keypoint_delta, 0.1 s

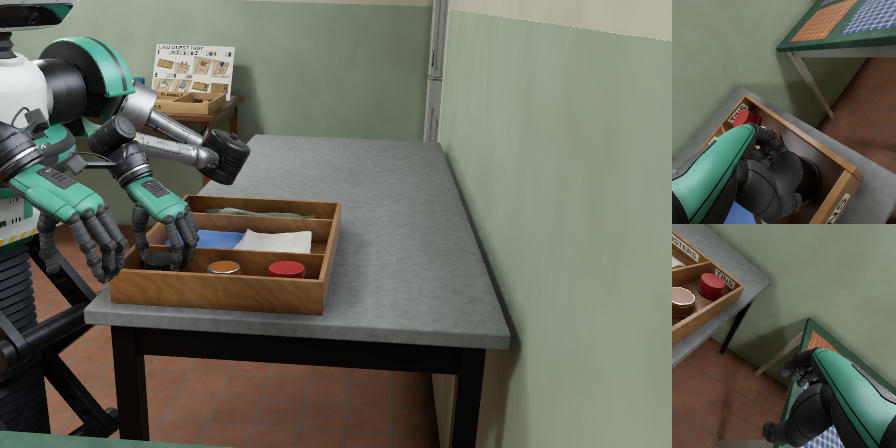R -316 335 810, 1 100 0, 100 -1 -10, 63, tips 15 8 125, 21 86 126, 3 86 125, -12 86 122, -27 88 109. L -283 427 1069, 0 100 0, -90 0 44, 52, tips 14 -14 124, 21 -81 125, 4 -81 126, -13 -75 122, -28 -76 109. Base. Camera 1325, 1 32 95, 100 -3 0

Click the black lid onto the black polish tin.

R500500500496500500505500500t500499500i500500500m500501500r500500500l500500500 L500502500514501493487501506t502472494i499517498m501511498r500500500l500500500 B500500500
